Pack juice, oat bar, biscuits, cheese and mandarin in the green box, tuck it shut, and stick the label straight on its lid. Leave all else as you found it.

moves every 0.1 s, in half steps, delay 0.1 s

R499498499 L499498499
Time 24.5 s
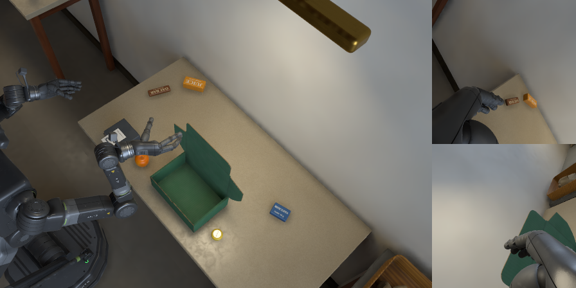C561 R470795428550507586587503450096t515488623i521606624m504606625r487607622l472604602e427869386 L371831493598517488496459409096t515512623i521394624m504394625r487393622l472396602e284875503

R497490497e487496521 L497490497e513506488
R494472495501500499500e465484552 L496472496501500499500e532510470
R494452495e443466573 L496454496e547504451
R496442496e436450574 L497444497e551494443
R497442497e434442567 L499444499e551486441
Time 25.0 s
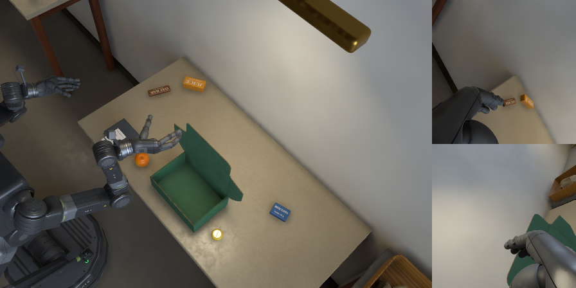C561 R469789427550506587587503450096t515488623i521606624m504606625r487607622l472604602e421866394 L370825493598516488495460409096t515512623i521394624m504394625r487393622l472396602e289876498

R500452500e435444560 L500452500e546486439
R503464503e432450552 L501462501e540490434
R502484504e436464545 L501482501e536502433
R500498503499500501500e456484531 L500496500499500501500e526510453
L500502500e516508479
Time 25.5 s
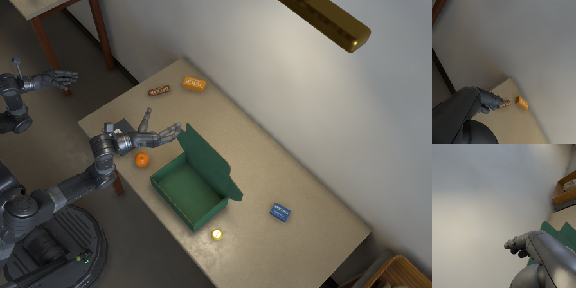C561 R469781428549506587587503450096t515488623i521606624m504606625r487607622l472604602e405853408 L370817493598516488495460409096t515512623i521394624m504394625r487393622l472396602e300873483

hold
hold
hold
E496501
E477505
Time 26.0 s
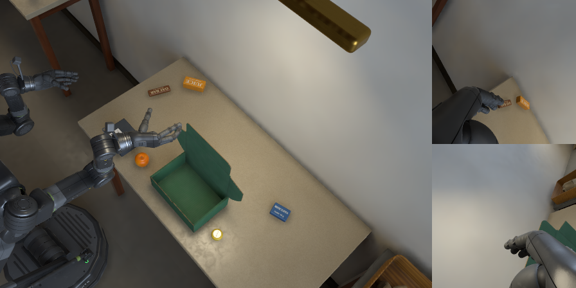C561 R470781428549507587587503450096t515488623i521606624m504606625r487607622l472604602e403853410 L371817493598517488496459409096t515512623i521394624m504394625r487393622l472396602e302874480

E446512
E413519
E388524
E378526
E387524
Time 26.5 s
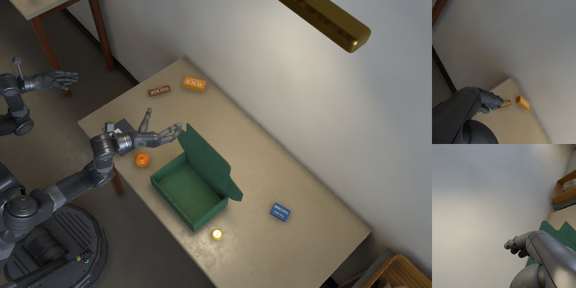C561 R470781428549507587587503450096t515488623i521606624m504606625r487607622l472604602e403853410 L371817493598517488496459409096t515512623i521394624m504394625r487393622l472396602e302874480

E413519
E448511
hold
hold
hold
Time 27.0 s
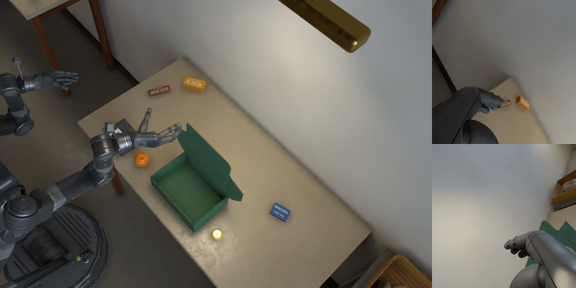C561 R470781428549507587587503450096t515488623i521606624m504606625r487607622l472604602e403853410 L371817493598517488496459409096t515512623i521394624m504394625r487393622l472396602e302874480

hold
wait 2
L486510516504496504500e460498523
L473524538508494510500e430498533
L453542565514490518500e408504531
L441552581518488524500e406508517
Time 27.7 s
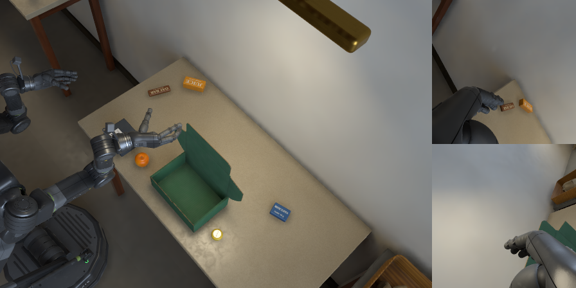C561 R470781428549507587587503450096t515488623i521606624m504606625r487607622l472604602e403853410 L369819497597520490499461408096t515512623i521394624m504394625r487393622l472396602e295874483

L435560593520486528500e396510509
L435560595522486528500
L433564597522484528500
L433566597522484530500
R500498498 L437562593520484528500
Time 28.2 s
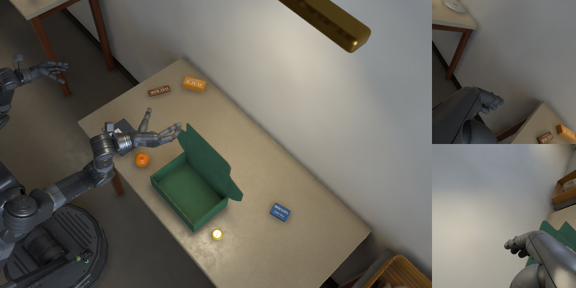C561 R469781428549507587587503450096t515488623i521606624m504606625r487607622l472604602e403853410 L353835520591541506516479403096t515512623i521394624m504394625r487393622l472396602e271876485

L441558587520486526500e426494491
L451548571516488522500e440494491
L463534553512490516500e460494495
L480518528508494508500
hold
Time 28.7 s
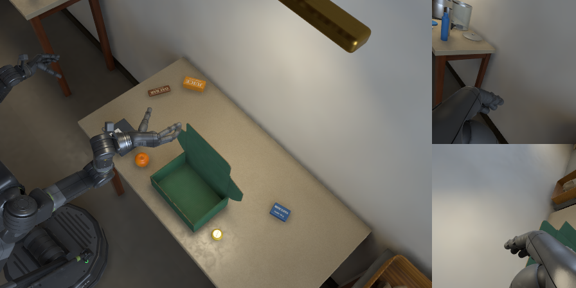C561 R469781428549507587587503450096t515488623i521606624m504606625r487607622l472604602e403852410 L340849540579556522528498404096t515512623i521394624m504394625r487393622l472396602e255875483

hold
L500496496
hold
hold
L500496496
L500494494
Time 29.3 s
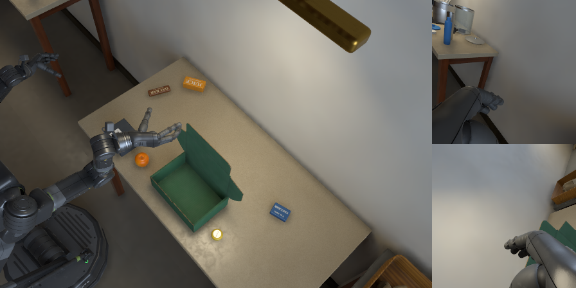C561 R469781428549507587587503450096t515488623i521606624m504606625r487607622l472604602e403853410 L339850542579557524529500404096t515512623i521394624m504394625r487393622l472396602e254875482

hold
hold
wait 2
B505495494
B512487483
B521477470
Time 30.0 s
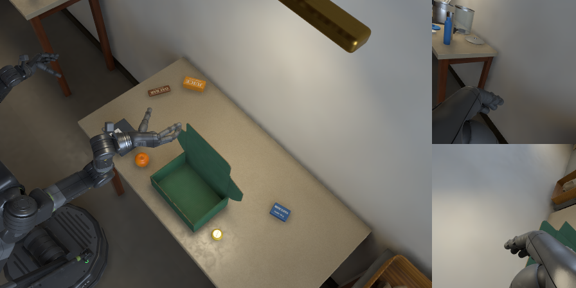C561 R470780427550507586586503450096t515488623i521606624m504606625r487607622l472604602e404853409 L340850541579557524529500404096t515512623i521394624m504394625r487393622l472396602e255875483

L512498498 B528468459
B535461450
B539455443
B542452438
B542450437
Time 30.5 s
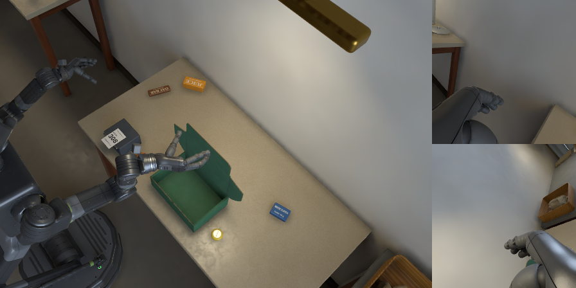C561 R498781400563507577577503437096t515488623i521606624m504606625r487607622l472604602e430853393 L388849533582557511513500401096t515512623i521394624m504394625r487393622l472396602e295875489

B541452439
B539454442
B535459448
B530467457
B523476467
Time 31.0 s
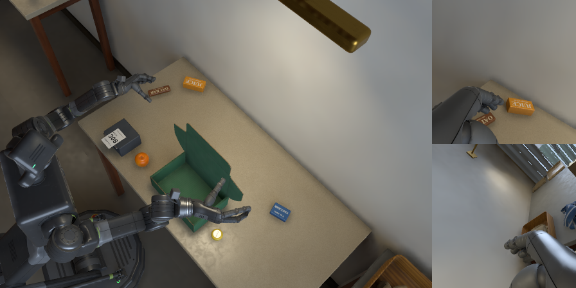C561 R530781355578507562562503421096t515488623i521606624m504606625r487607622l472604602e461852363 L451850509582557493492500400096t515512623i521394624m504394625r487393622l472396602e350875486

B514485479
B505493492
L492496502500500500500
hold
hold
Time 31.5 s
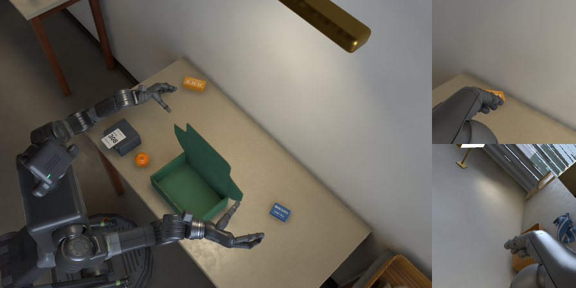C561 R537781340582507557557503418096t515488623i521606624m504606625r487607622l472604602e470852353 L469849499581557488485500401096t515512623i521394624m504394625r487393622l472396602e366875483

L504502500
hold
hold
hold
hold
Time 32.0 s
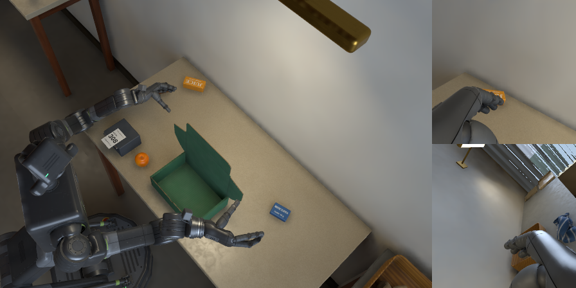C561 R537781340582507556556503417096t515488623i521606624m504606625r487607622l472604602e469853353 L469850499581557488485500401096t515512623i521394624m504394625r487393622l472396602e367875483

R499498498 E508500
E531500
E564500
E596500
E620500
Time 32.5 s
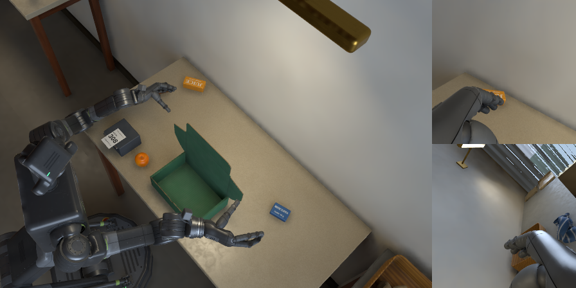C561 R537781340582507556556503417096t515488623i521606624m504606625r487607622l472604602e469853353 L469850499581557488485500401096t515512623i521394624m504394625r487393622l472396602e367875483

E630500
E621500
E597500
E562500
hold
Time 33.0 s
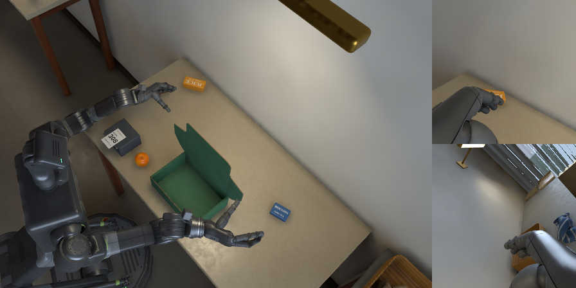C561 R537781340582507556556503417096t515488623i521606624m504606625r487607622l472604602e469853353 L469850499581557488485500401096t515512623i521394624m504394625r487393622l472396602e367875483

hold
hold
hold
hold
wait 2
Le490486515
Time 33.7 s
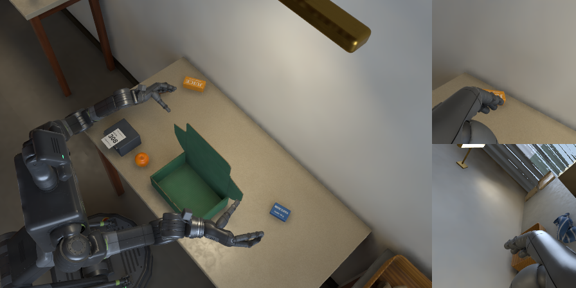C561 R537781340582507556556503417096t515488623i521606624m504606625r487607622l472604602e469853353 L469850499581557488485500401096t515512623i521394624m504394625r487393622l472396602e367875483

Le479470532
Le471456540
Le472456538
hold
hold
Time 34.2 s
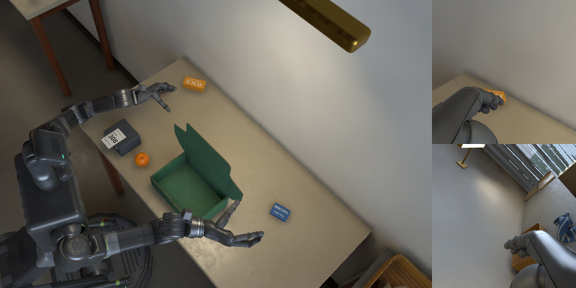C561 R537781340582507556556503417096t515488623i521606624m504606625r487607622l472604602e469852353 L469849499581557488485500401096t515512623i521394624m504394625r487393622l472396602e362868490

hold
hold
R495524496496496505500e499524470 L510502530502502507500t500497501i500503501m500504500r500504500l500503502
R493554497490492509500e496550434 L522510564504506517500t500491501i500509501m500509500r500510500l500507504
R493592497486488514500e487576392 L536518600506508524500t500496501i500504501m500501500r500506500l500504502
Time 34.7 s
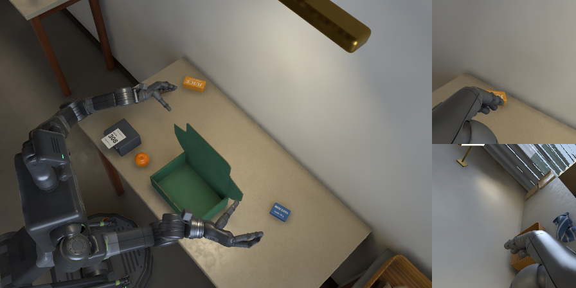C561 R537784340581510558558503418096t515488623i521606624m504606625r487607622l472604602e469854351 L470850503579560487484500401096t515511624i521396625m504396625r488396622l472397603e362866492

R490616498482486519500e472586362 L541528619506510528500t500485503i500507502m500504500r500506500l500504502
R490630498479482522500e455582373 L543534631507508526500t500497500i500503500m500504500
R487636499476480523500e441576410 L541540636506508524500t500497500m500505500r500504500l500501501
R487640501476480523500e432570443 L538544638505506521500i500500499m500505500
R487640501476482523500e429564455 L536546632506506517500t500502500i500498500m500501500
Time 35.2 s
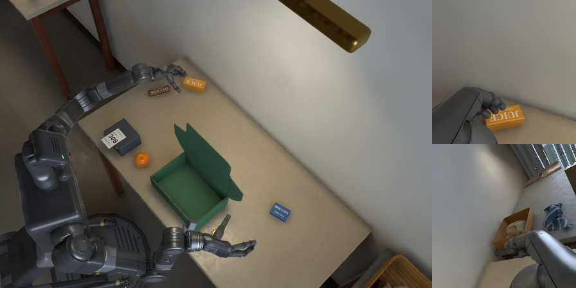C561 R534815341570532564568500426096t515488623i521606624m504606625r487607622l472604602e461873325 L480860533563576484476500403082t515501625i521405626m504403625r488404622l472404607e371856498

R487636501476482523500 L530540609505504515500t500488501i500505501m500504500
R489626500479482522500 L522530580505502510500t500500499i500501499m500501500l500499500
R492604499482486519500 L511514543t500498500i500501500m500502500l500501500
R493576497487490512500 L505504515t500490500i500505500m500504500l500501500
R494542498493494508500 L501498498502500501500t500503499i500500499m500499500
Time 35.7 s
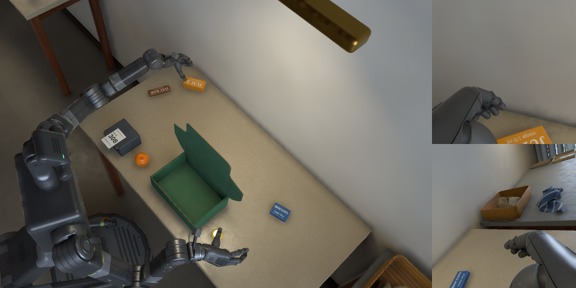C561 R531846342553555565577500436096t515488623i521606624m504606625r487607622l472604602e445886315 L485868554556582484473500404077t515498625i521406626m504407625r488405622l473406607e386849498

Lt500505499i500499499
hold
R501498498
hold
L503506497t500496500i500506500m500505500r500505500l500506501
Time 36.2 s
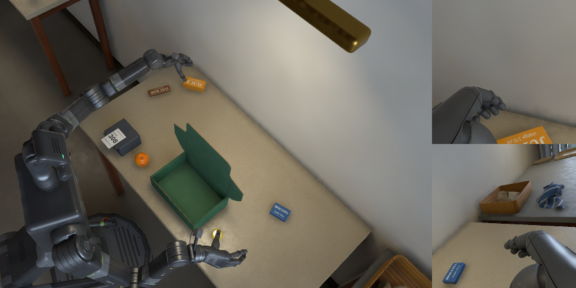C561 R531850342551557564578500438096t515488623i521606624m504606625r487607622l472604602e443887314 L485868554555582485473500404080t515500624i521406625m504406625r488405622l473408608e386849498

L513524494l500506501
L523542492500502500500t500495500i500506500m500505500r500505500l499504500
L528550489t500496500i500506500m500505500r500505500l499499499
L525548491t500496500i500506500m500505500r500505500l499497498
L519542490t500496500i500506500m500505500r500505500
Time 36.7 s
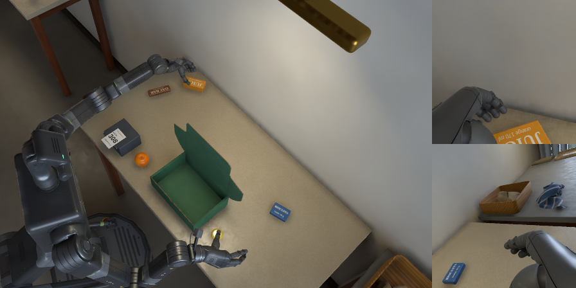C561 R531850342551557564578500438096t515488623i521606624m504606625r487607622l472604602e443887314 L490877553555582484472500404066t515495624i521415625m504413625r488412622l473417611e390851496

L513536494t500496500i500505500m500505500r500505500l499492498
L509530495t500496500i500505500m500505500r500505500
L506520496t500495500i500505500m500505500r500505500
L501510496t500495500i500505500m500505500r500505500
Lt500495500i500505500m500505500r500505500
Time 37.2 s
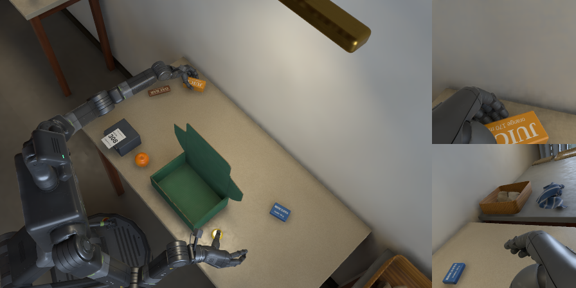C561 R531850342551557564578500438096t515488623i521606624m504606625r487607622l472604602e443887314 L493885552555582484472500404052t515489625i521423625m504420625r488420622l472410609e393853493

Lt500501500i500505500m500505500r500505500
Lt500501500i500504500m500505500r500505500
Li500499500m500505500r500505500
Li500499500m500505500r500505500
Lt500498500i500501500m500501500r500506500
Lt500491499i500505499r500504500
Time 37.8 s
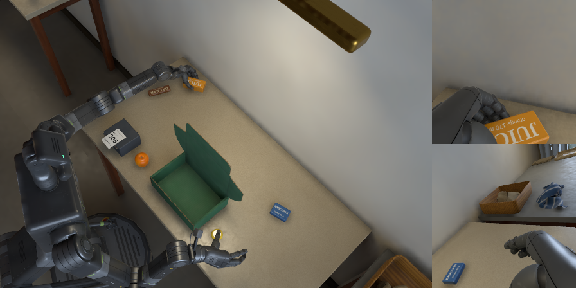C561 R531850342551557564578500438096t515488623i521606624m504606625r487607622l472604602e443887314 L493885552555582484472500404047t515489625i521426625m504428626r488428622l472410609e393853493

Lt500483498i500508499m500502499r500501500
Lt501480497i500508498m500504498r500503499l500501500
Lt500482498r500504499
Lt500482497i500510498m500506498
Lm500505499l500502500
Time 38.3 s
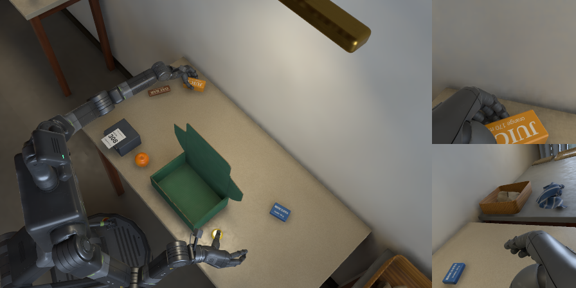C561 R531850342551557564578500438096t515488623i521606624m504606625r487607622l472604602e443887314 L493885552555582484472500404042t516486624i521429625m504429625r487430622l472411609e393853493

hold
hold
L500494500
Ll500501500
hold
hold
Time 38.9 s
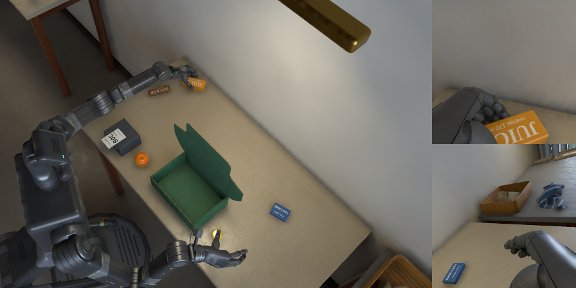C561 R531850342551557564578500438096t515488623i521606624m504606625r487607622l472604602e443887314 L493885552555582484472500404042t516486624i521429625m504429625r487430622l472414609e394853493

Ll500501500
Le494486510
Le486476518
Le485470522
L499496497i499510498l500501500e488472519
Le491470518
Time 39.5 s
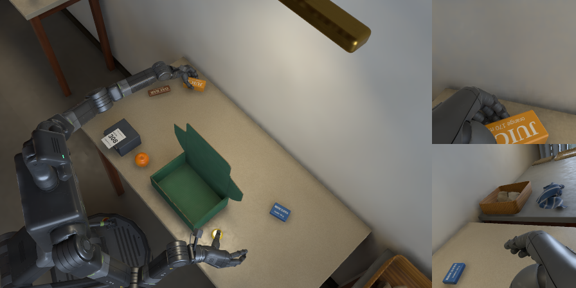C561 R531850342551557564578500438096t515488623i521606624m504606625r487607622l472604602e442887314 L493885552555582484473500404042t516486624i521429625m504429625r487430622l472415609e391850495

Le492470516
Le492468516
Ll500501500e494468515
Le495468513
Le498470510
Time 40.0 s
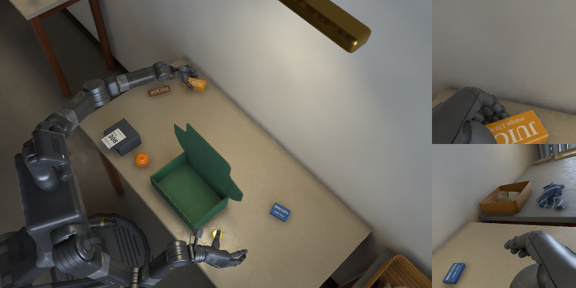C561 R531850342551557564578500438096t515488623i521606624m504606625r487607622l472604602e443887314 L493885552555582484473500404042t516486624i521429625m504429625r487430622l472416609e389842500

Le499470508
Le502472507
Lt499482497r501504499l500501500
hold
hold
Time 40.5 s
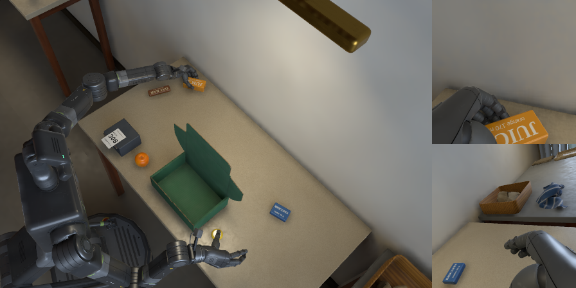C561 R531850342551557564578500438096t515488623i521606624m504606625r487607622l472604602e443887314 L493885552555582484473500404042t516486624i521429625m504429625r487430622l472417609e389836502

hold
L497492497500502500500l500501500
L497470497500504500500
L498444499500506500500
L501422498500508500500
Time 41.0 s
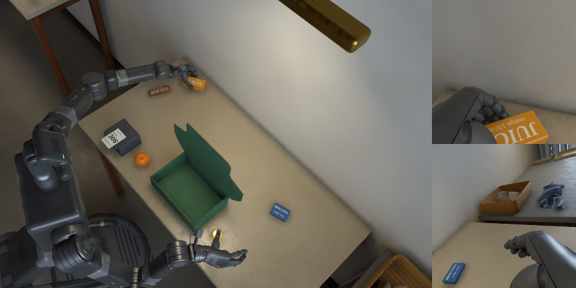C561 R531850342551557564578500438096t515488623i521606624m504606625r487607622l472604602e443887314 L493882552555582483471500404042t515486624i521429625m504429625r488430622l472418609e388835502

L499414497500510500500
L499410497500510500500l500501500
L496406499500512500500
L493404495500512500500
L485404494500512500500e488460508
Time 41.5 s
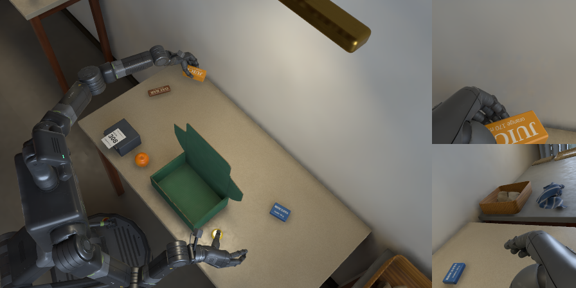C561 R531850342551557564578500438096t515488623i521606624m504606625r487607622l472604602e443887314 L493862552553582478463500407042t515486624i521429625m504429625r488430622l472419609e387828504

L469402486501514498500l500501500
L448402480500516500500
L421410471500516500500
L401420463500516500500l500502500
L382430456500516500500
